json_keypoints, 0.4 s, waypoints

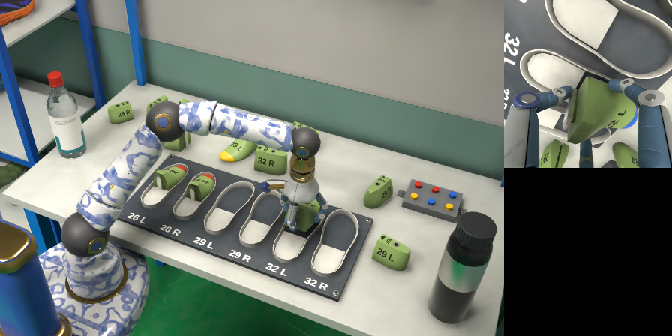R 377 -430 61, 2 0 -100, 100 -2 2, 67, tips 0 -34 145, 41 18 146, -42 19 146. Base. Camera -652 -771 1156, 69 32 -65, 42 -91 1
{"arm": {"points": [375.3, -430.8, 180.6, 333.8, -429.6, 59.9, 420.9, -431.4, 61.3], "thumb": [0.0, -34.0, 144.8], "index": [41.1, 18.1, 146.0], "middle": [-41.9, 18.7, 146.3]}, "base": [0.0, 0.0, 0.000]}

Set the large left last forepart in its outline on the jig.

{"arm": {"points": [378.7, -433.0, 163.1, 342.4, -432.3, 43.2, 414.6, -433.6, 43.1], "thumb": [0.0, -32.0, 144.3], "index": [29.1, 15.6, 144.5], "middle": [-30.4, 15.2, 144.8]}, "base": [0.1, 0.0, 0.000]}
